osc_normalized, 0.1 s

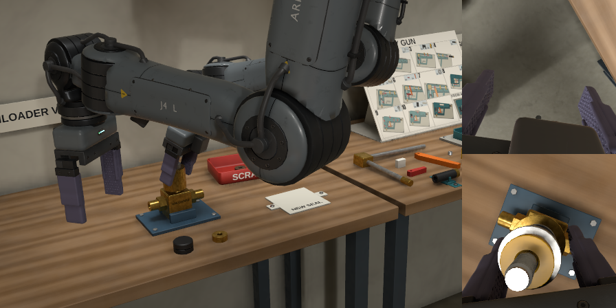R 499 -305 960, 37 -7 -93, -19 -98 0, 61. L 440 90 1072, 0 0 -100, 0 -100 0, 94. Base. Camera -50 794 1421, 34 -88 -33, -94 -34 -5

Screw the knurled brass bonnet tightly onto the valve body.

[0.004, -0.008, -0.001, 0.000, -0.001, 0.251, -0.29, 0.000, 0.000, 0.000, 0.000, 0.000, 0.000, -1.00, 0.000, 0.000, 0.000]
